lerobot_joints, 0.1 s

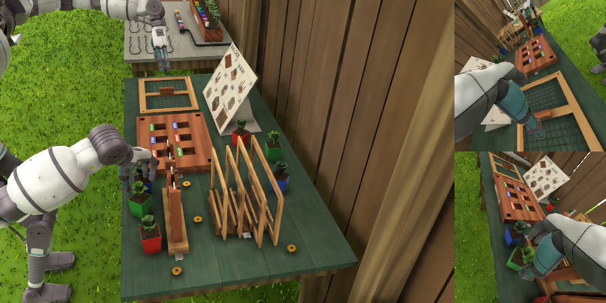R joints 15 51 16 122 77 -80 -30, 515 -395 135, 0 0 -100, 65 76 0, 80, tips 21 8 153, 34 109 155, 9 108 155. L joints 85 75 -67 92 117 -70 -71, 641 455 175, 0 0 -100, -17 98 0, 119, tips 22 14 152, 30 -130 154, 6 -130 154. Torso joints 464. Base. Camera 569 -1377 939, 18 79 -58, 98 -20 3
{"right_j1.pos": 14.7, "right_j2.pos": 50.9, "right_j3.pos": 16.1, "right_j4.pos": 122.5, "right_j5.pos": 76.7, "right_j6.pos": -79.9, "right_j7.pos": -30.3, "right_grip.pos": 67, "right_thumb_x.pos": 21.5, "right_thumb_y.pos": 8.1, "right_thumb_z.pos": 153.5, "right_index_x.pos": 33.8, "right_index_y.pos": 108.6, "right_index_z.pos": 154.7, "right_middle_x.pos": 8.7, "right_middle_y.pos": 108.0, "right_middle_z.pos": 154.5, "left_j1.pos": 85.4, "left_j2.pos": 74.6, "left_j3.pos": -66.9, "left_j4.pos": 92.4, "left_j5.pos": 117.3, "left_j6.pos": -70.0, "left_j7.pos": -71.2, "left_grip.pos": 100, "left_thumb_x.pos": 21.6, "left_thumb_y.pos": 13.6, "left_thumb_z.pos": 151.9, "left_index_x.pos": 29.9, "left_index_y.pos": -129.7, "left_index_z.pos": 153.6, "left_middle_x.pos": 5.8, "left_middle_y.pos": -130.2, "left_middle_z.pos": 154.5, "t1.pos": 463.5, "forward.pos": 0.0, "left.pos": 0.0, "turn_left.pos": 0.0}

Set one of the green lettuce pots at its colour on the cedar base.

{"right_j1.pos": 13.2, "right_j2.pos": 48.9, "right_j3.pos": 14.5, "right_j4.pos": 121.0, "right_j5.pos": 74.7, "right_j6.pos": -77.4, "right_j7.pos": -33.4, "right_grip.pos": 67, "right_thumb_x.pos": 21.6, "right_thumb_y.pos": 8.1, "right_thumb_z.pos": 153.4, "right_index_x.pos": 33.9, "right_index_y.pos": 108.2, "right_index_z.pos": 154.9, "right_middle_x.pos": 8.7, "right_middle_y.pos": 108.1, "right_middle_z.pos": 154.5, "left_j1.pos": 85.4, "left_j2.pos": 74.6, "left_j3.pos": -66.9, "left_j4.pos": 92.4, "left_j5.pos": 117.3, "left_j6.pos": -70.0, "left_j7.pos": -71.2, "left_grip.pos": 100, "left_thumb_x.pos": 21.6, "left_thumb_y.pos": 13.6, "left_thumb_z.pos": 151.9, "left_index_x.pos": 29.9, "left_index_y.pos": -129.7, "left_index_z.pos": 153.6, "left_middle_x.pos": 5.8, "left_middle_y.pos": -130.2, "left_middle_z.pos": 154.5, "t1.pos": 463.4, "forward.pos": 0.2, "left.pos": -0.1, "turn_left.pos": 0.0}
